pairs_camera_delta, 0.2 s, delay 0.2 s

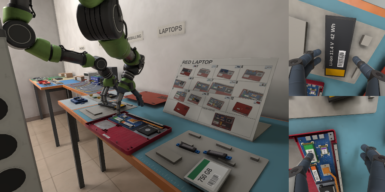R -72 59 796, 11 95 30, 75 -28 60, 121, tips 0 -70 146, 12 68 147, -12 68 147. L -196 27 961, 4 97 22, 62 -19 76, 79, tips 0 49 146, 12 -47 147, -12 -48 147. Base. Camera 1089, -5 -97 -24

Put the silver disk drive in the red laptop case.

R: position x=+28 y=+2 z=-53 rotation rx=+0.9 ry=-10.7 rz=-4.1 grip=-35 thumb thumb_x=+0 thumb_y=+18 thumb_z=+0 index index_x=+0 index_y=-19 index_z=+0 middle middle_x=+0 middle_y=-19 middle_z=+0 | L: position x=+0 y=+0 z=+0 grip=+1 thumb thumb_x=+0 thumb_y=+0 thumb_z=+0 index index_x=+0 index_y=+0 index_z=+0 middle middle_x=+0 middle_y=+0 middle_z=+0 | base forward=+0 left=+0 turn_left=+0.0
